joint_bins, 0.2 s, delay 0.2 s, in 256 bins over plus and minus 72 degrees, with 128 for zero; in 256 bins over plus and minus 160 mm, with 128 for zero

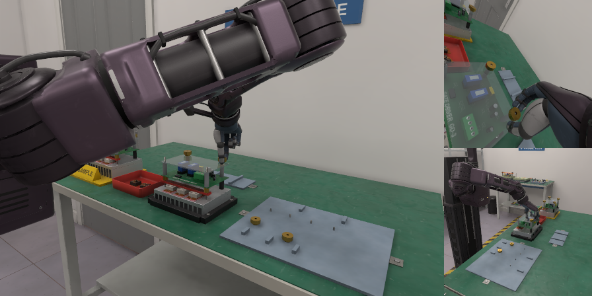R joints 119 39 -123 111 77 -43 51, 520 -78 125, -1 -1 -100, 88 47 -1, 24, tips 12 21 104, 20 58 105, 5 58 105, -9 33 52, -18 34 47. Torso joints 563. Base. Camera -59 -476 324, 80 55 -24, 57 -82 2

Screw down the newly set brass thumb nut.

109 128 152 111 154 107 68 80 128 128 128 128 128 128 128 128 128 128 128 129 129 127 129 128 128 128 128
